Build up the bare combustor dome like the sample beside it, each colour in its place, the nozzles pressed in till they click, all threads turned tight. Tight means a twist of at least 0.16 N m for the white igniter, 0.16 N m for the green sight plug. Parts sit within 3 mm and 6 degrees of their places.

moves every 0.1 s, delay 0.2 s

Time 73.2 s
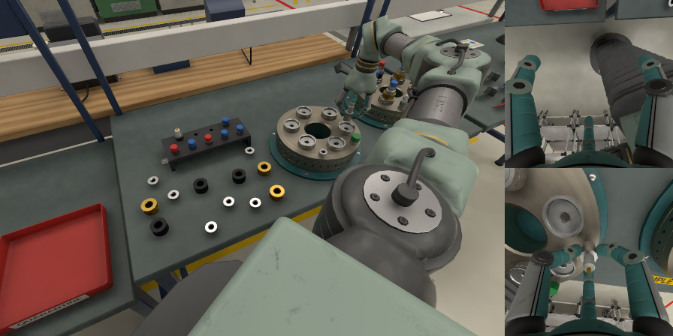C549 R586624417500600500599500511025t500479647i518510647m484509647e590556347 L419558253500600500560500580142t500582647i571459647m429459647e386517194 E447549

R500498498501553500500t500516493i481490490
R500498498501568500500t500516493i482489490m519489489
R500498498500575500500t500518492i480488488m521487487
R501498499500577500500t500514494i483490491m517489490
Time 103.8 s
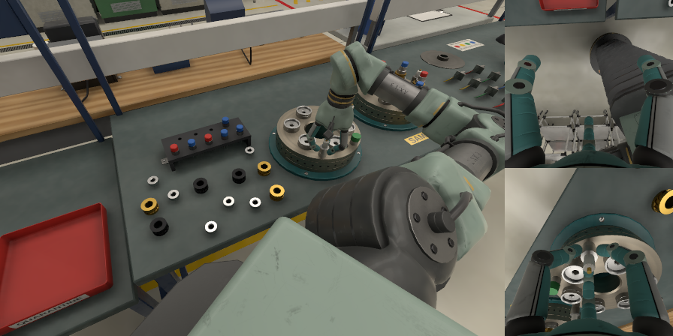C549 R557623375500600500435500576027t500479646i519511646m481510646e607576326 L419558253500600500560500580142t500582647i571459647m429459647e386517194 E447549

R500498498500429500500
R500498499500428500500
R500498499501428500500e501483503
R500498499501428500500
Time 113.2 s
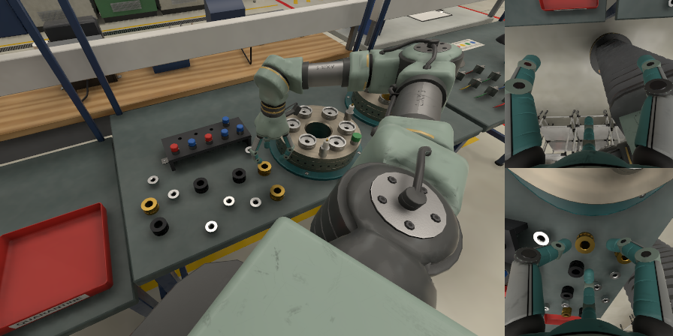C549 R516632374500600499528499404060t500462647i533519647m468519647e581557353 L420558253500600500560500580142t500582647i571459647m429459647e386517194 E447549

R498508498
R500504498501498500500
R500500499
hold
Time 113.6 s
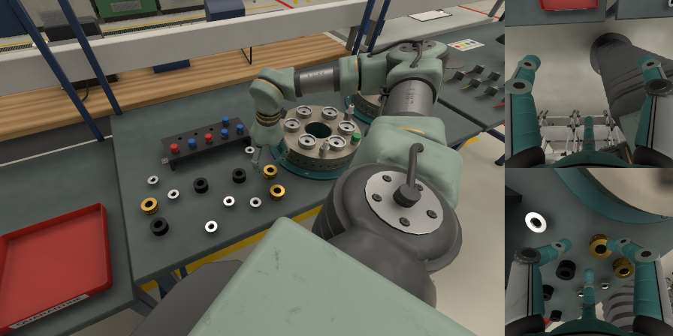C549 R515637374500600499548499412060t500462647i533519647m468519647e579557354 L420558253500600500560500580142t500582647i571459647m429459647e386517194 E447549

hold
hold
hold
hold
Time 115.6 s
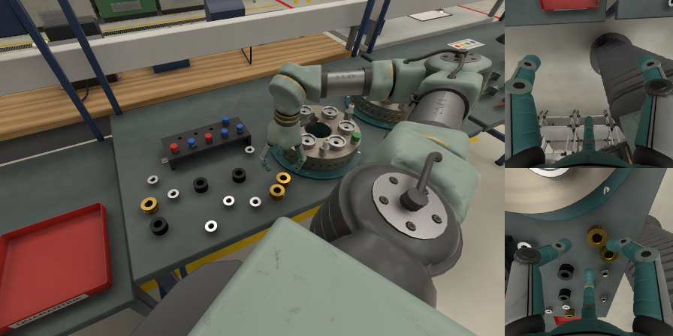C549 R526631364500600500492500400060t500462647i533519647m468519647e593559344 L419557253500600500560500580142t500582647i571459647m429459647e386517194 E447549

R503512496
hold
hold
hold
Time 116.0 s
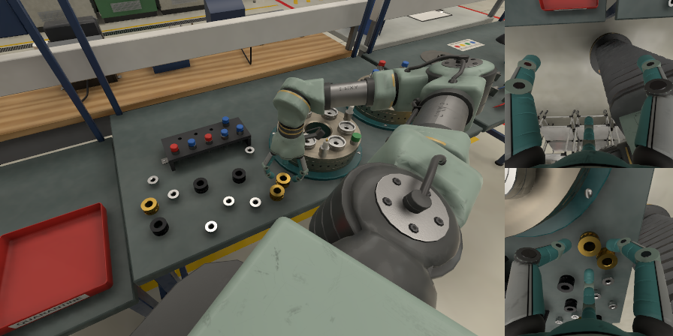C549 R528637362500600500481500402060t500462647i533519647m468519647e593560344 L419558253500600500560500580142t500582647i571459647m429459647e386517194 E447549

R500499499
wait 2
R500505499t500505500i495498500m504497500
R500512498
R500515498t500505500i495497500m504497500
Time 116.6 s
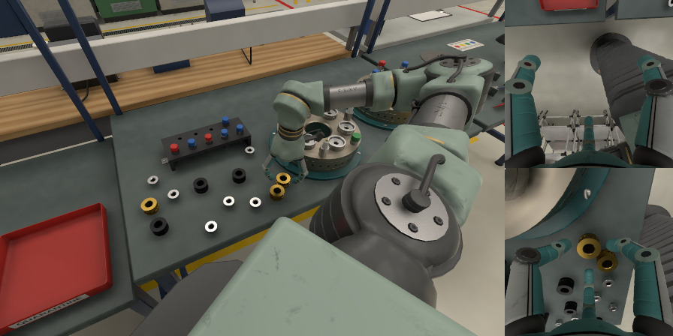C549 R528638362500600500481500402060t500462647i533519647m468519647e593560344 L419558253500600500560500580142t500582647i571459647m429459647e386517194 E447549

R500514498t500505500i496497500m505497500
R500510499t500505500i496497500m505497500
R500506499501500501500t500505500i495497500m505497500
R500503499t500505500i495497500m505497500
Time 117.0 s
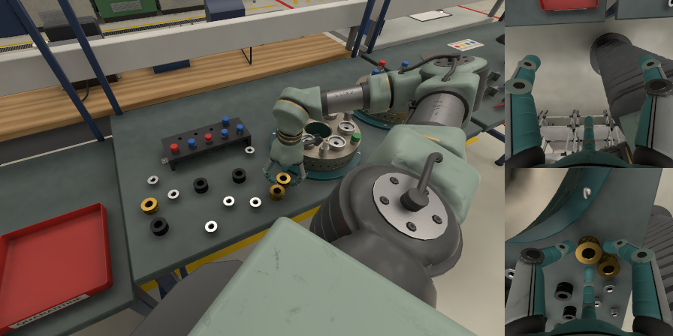C549 R528643362500600500481500402046t500469647i527515647m473515647e592559346 L419558253500600500560500580142t500582647i571459647m429459647e386517194 E447549

Rt500505500i498499500m505497500
Rt500502499i498499499m502499499
Rt500507497i490494496m509495496
Rt500513494i482490492m516491492
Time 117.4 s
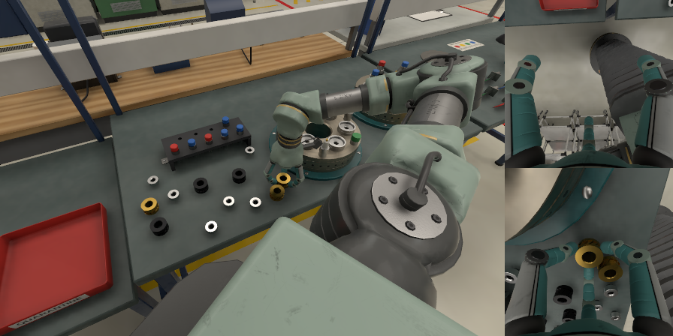C549 R528644363500600501481501402039t500473647i525514647m477513647e592560346 L419558253500600500560500580142t500582647i571459647m429459647e386517194 E447549

Rt500512495i484491493m515492493
hold
Rt500511496
R501493498
R501485499
R502471502500498500500
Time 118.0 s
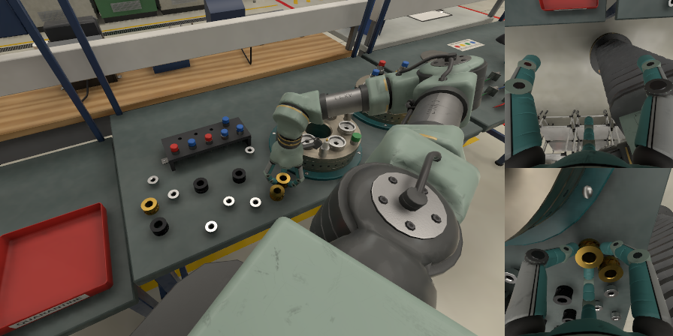C549 R528644362500600501481500402037t500474646i523513646m478513646e592560346 L419558253500600500560500580142t500582647i571459647m429459647e386517194 E447549

R505456507500494500500
R511446514500489500500t500512496i484491493m515492493
R519443523500483500500t500513495i482490492m517490492e513500488
R526447532500479500500t500515494i480488490m519489491e511499490
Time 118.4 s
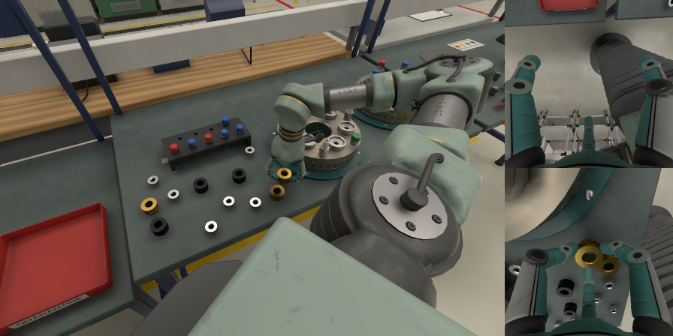C549 R529635364500600501484500401037t500474646i523513646m478513646e595559343 L419558253500600500560500580142t500582647i571459647m429459647e386517194 E447549

R531454539500477500500t500516494i479488490m520489490e506498494
R534462545500477500500e502497498
R537469549500476499500
R539476551500476499500
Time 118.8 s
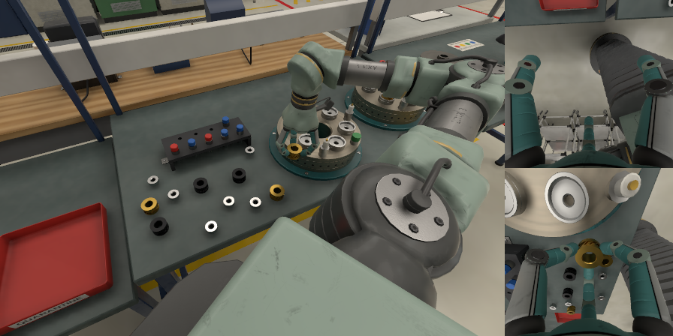C549 R537619375499600500507500400036t500475646i523513646m478513646e599559339 L419558253500600500560500580142t500582647i571459647m429459647e386517194 E447549

R540482552500476499500
R541487553500476500500
R541492554501476500500
R542497554501475500500
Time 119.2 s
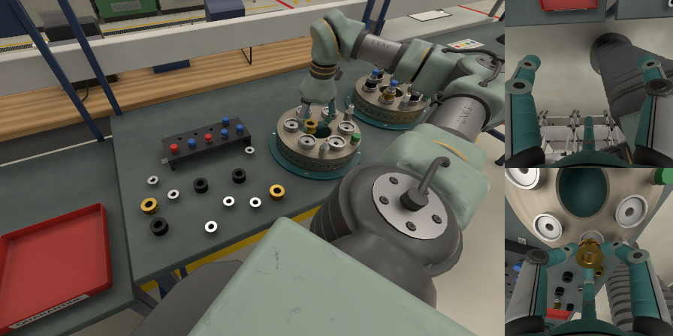C549 R549612392500600499533499406036t500475646i523513646m478513646e597556341 L419558253500600500560500580142t500582647i571459647m429459647e386517194 E447549

R541502554501475499500
R539508550501478499500
R534513544501481499500
R526517533501487499500
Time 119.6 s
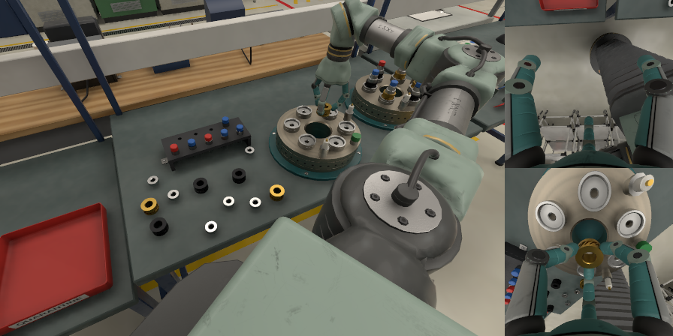C549 R563611410499600499557499418036t500475646i523513646m478513646e590555347 L419558253500600500560500580142t500582647i571459647m429459647e386517194 E447549

R517518521
R509514510
R504508503
hold
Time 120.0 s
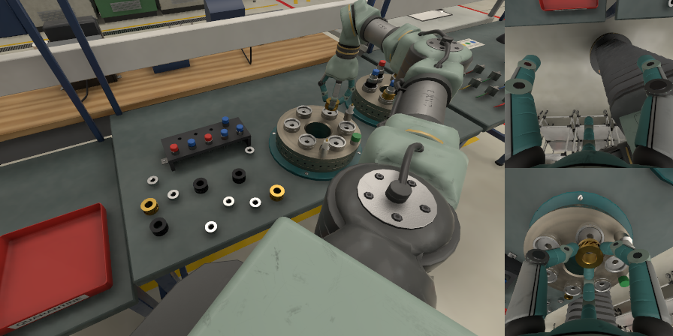C549 R571617421500600499568499427036t500475646i523513646m478513646e582555352 L419558253500600500560500580142t500582647i571459647m429459647e386517193 E447549

R500499499501500500500
hold
hold
hold
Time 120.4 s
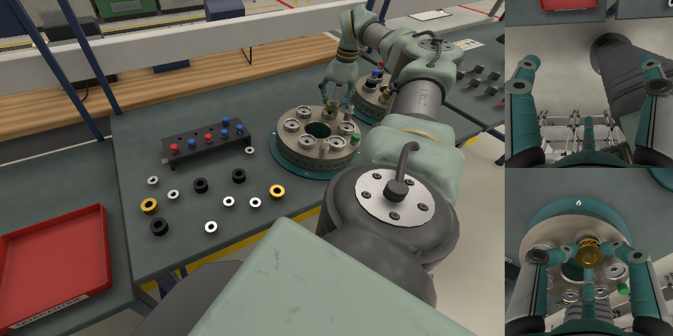C549 R571619422500600500568500427036t500475646i523513646m478513646e582556352 L419558253500600500560500580142t500582647i571459647m429459647e386517193 E447549

R499498498
R498500498
R498501498
R499503498
R500503498
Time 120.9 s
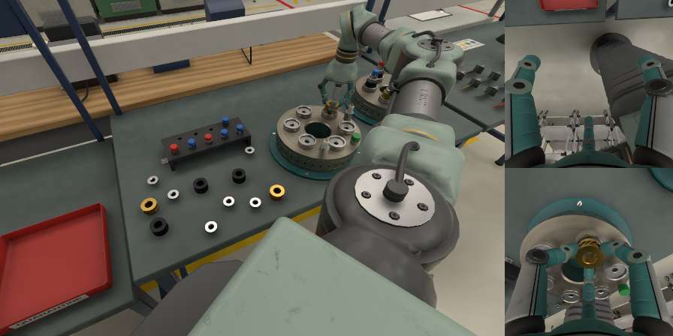C549 R571620422500600500568500427036t500475646i523513646m478513646e582556352 L419558253500600500560500580142t500582647i571459647m429459647e386517194 E447549

R500504498
R500503498
R500503498501500500500
hold
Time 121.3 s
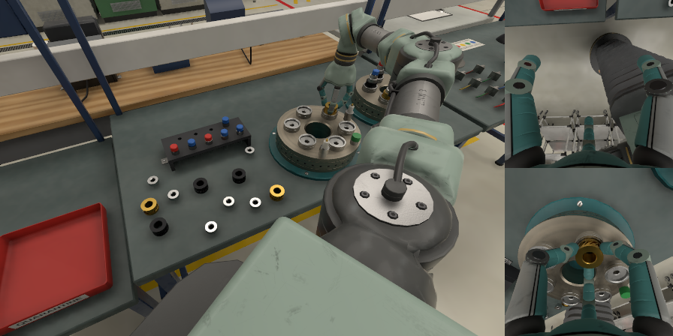C549 R571622422500600500568500427036t500475646i523513646m478513646e582556352 L419558253500600500560500580142t500582647i571459647m429459647e386517193 E447549

hold
hold
R500498498
hold
hold
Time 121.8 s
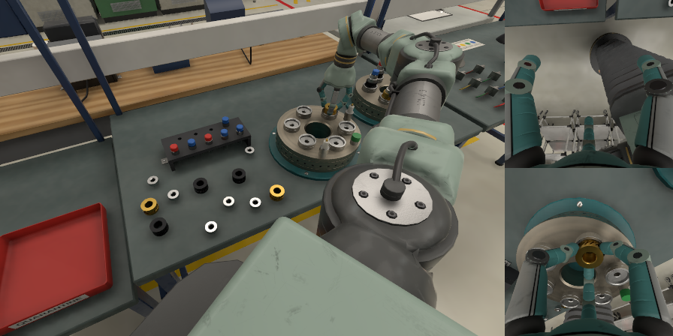C549 R571623422500600500568500427036t500475646i523513646m478513646e582556352 L419558253500600500560500580142t500582647i571459647m429459647e386517194 E447549

hold
R500498498
R500498497
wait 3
R500500498t500512495i483491492m516492493
Rt500504499i494497498m505497498
Rt500499500i501500500m499500500
R500498498t500498500i502501500m498501500
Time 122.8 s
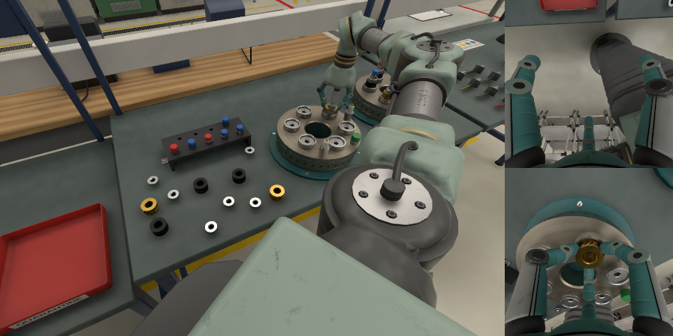C549 R571623422500600501568500427037t500474646i524513646m478513646e582556352 L419558253500600500560500580142t500582647i571459647m429459647e386517194 E447549

R500490498t500497500i502502500m497502500
R499480497t500496500i503502500m496502500
R496464493t500490500i508505500m492505500
R491453485500501500500i506504500
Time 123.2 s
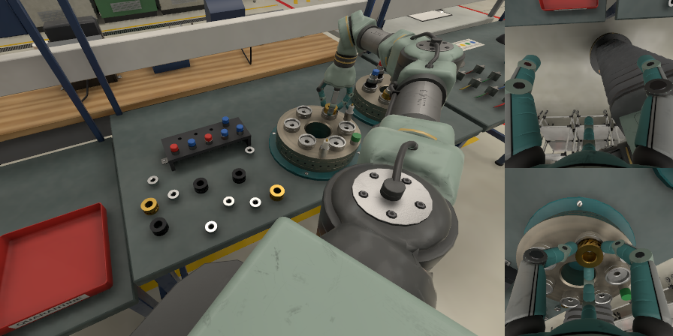C549 R571621422500600500568500427044t500471647i527515647m475515646e583556352 L419558253500600500560500580142t500582647i571459647m429459647e386517194 E447549

R483451472500503500500t500494500m494503500
R474458459500505500500e523500483
R467473448500506500500e526504480 Le500501502
R463488443500506500500e524506479
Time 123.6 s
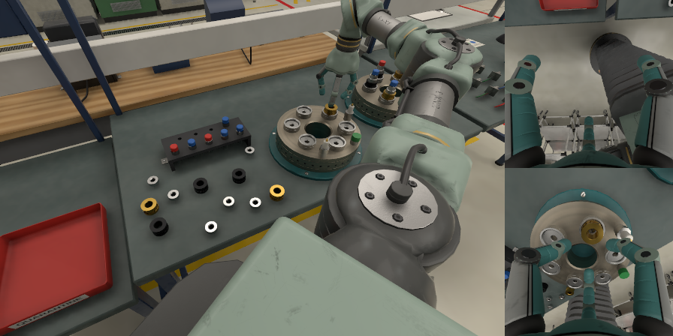C549 R566606415500600501566500425060t500462647i532519647m468519646e589554348 L419558253500600500560500580142t500582647i571459647m429459647e386517194 E447549

R461500440499506501500e520507481
R460509439499506501500e516506485
R460516439499506501500e511510488
R461520440499506501500
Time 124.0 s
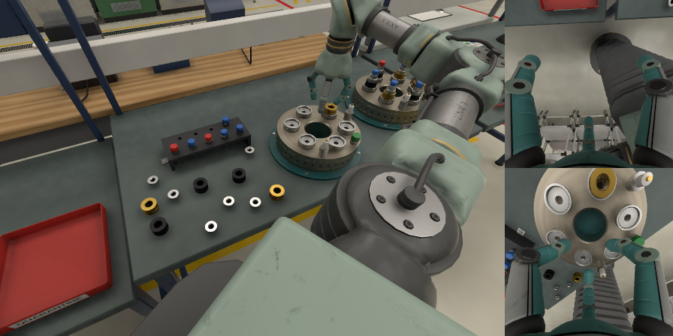C549 R554604397500600501561501421060t500462647i532519647m467519646e597556341 L419558253500600500560500580142t500582647i571459647m429459647e386517194 E447549

R462524441499506501500
R463527443499505501500
R464530444499505501500
R464533445499506501500
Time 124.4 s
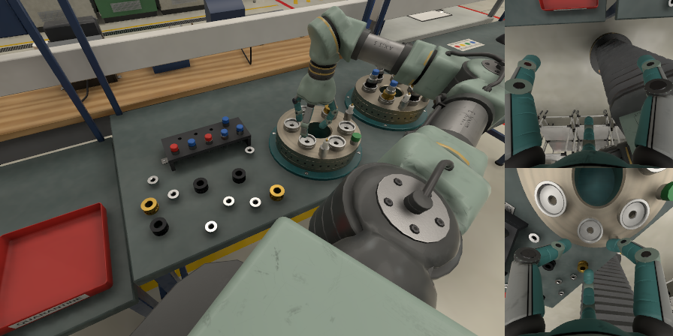C549 R541612378500600501556501417060t500462647i532519647m467519646e600559338 L419558253500600500560500580142t500582647i571459647m429459647e386517194 E447549

R465536447499506501500
R467538449499506500500e483503515
R471539455499505500500
R476537462500504501500
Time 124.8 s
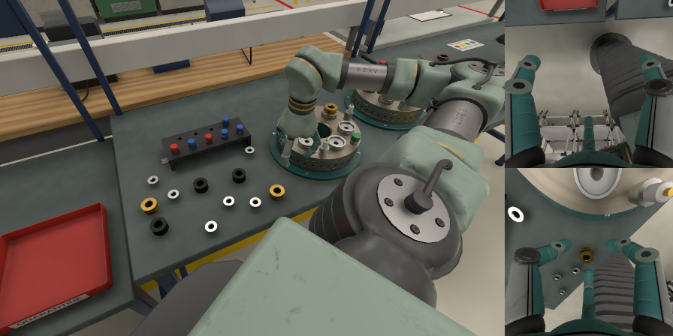C549 R530624361500600500551500414060t500462647i532519647m467519646e597560341 L419558253500600500560500580142t500582647i571459647m429459647e386517194 E447549

R484532473
R491525483
R496515491
hold
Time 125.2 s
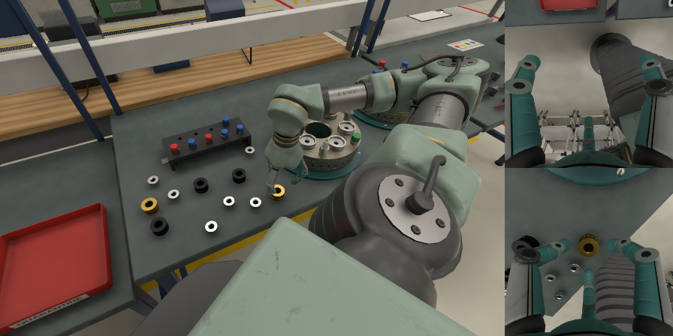C549 R523636351500600500548500412060t500462647i532519647m467519646e592560346 L420558253500600500560500580142t500582647i571459647m429459647e386517194 E447549

hold
hold
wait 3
R501498500
hold
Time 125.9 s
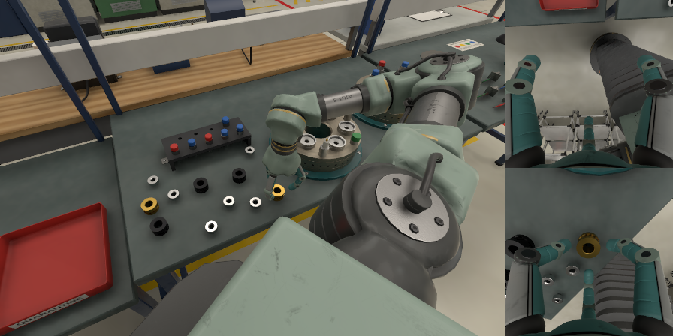C549 R523638350499600500548500412060t500462647i532519647m467519646e591559346 L420558253500600500560500580142t500582647i571459647m429459647e386517194 E447549

hold
hold
R500505499t500505500i496498500m503498500
R499512499i495497500m504498500
R500515499t500505500m504498500
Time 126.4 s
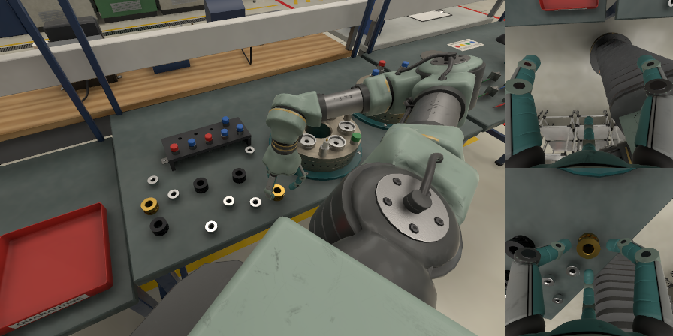C549 R523638351499600500548500412059t500463647i532519647m467518646e591560346 L419558253500600500560500580142t500582647i571459647m429459647e386517194 E447549

R500514499t500505500i496497500m504498500
R500510499t500505500i496497500m504498500
R500506498t500505500i495497500m504498500
R500503498500500499500t500505500i495497500m504498500
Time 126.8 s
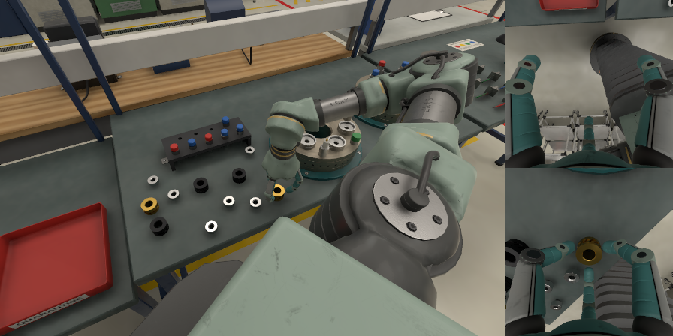C549 R523643351500600500548500412046t500470647i526515647m472516646e589559348 L419558253500600500560500580142t500582647i571459647m429459647e386517194 E447549

Rt500505500i495497500m504498500
Rt500500499i500500499
Rt500502499i498499499m501500500
Rt500508497i491494496m508496497
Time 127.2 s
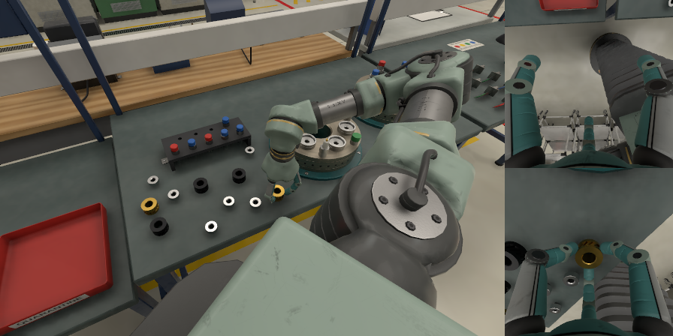C549 R523644351500600500548500412040t500473647i524514647m476514647e588559349 L420558253500600500560500580142t500582647i571459647m429459647e386517194 E447549

Rt500514496i483490493m514492494
Rm514491494
hold
R500493499i485489493
R501485499
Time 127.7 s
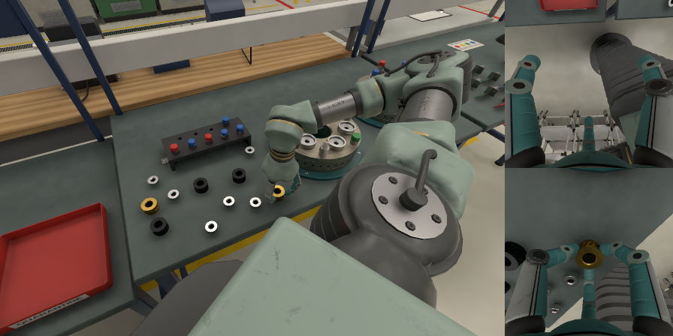C549 R523644351500600500548500412037t500475647i522514646m477514646e588559349 L420558253500600500560500580142t500582647i571459647m429459647e386517194 E447549

R503471502t500512495m514492494
R507456505500499500500
R514445511500498501500t500513495i484489493m515492494
R522441517500497500500t500514494i482488491m517491492
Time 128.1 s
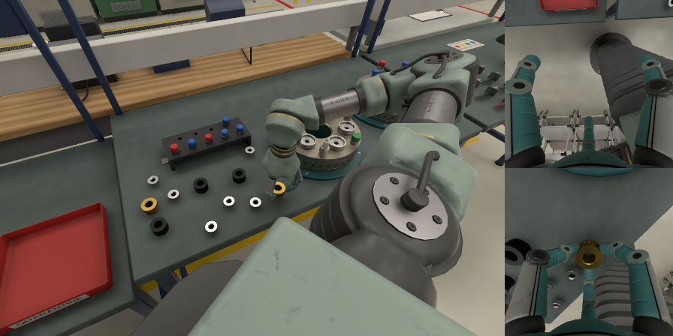C549 R524637352500600500548500412037t500475647i522514646m477513646e591559346 L420558253500600500560500580142t500582647i571459647m429459647e386517194 E447549

R529444523500496500500t500516493i480487490m519489491
R535449529500496500500t500517493i479486489m519489490
R540455533500496500500
R544461536500495500500t500516493
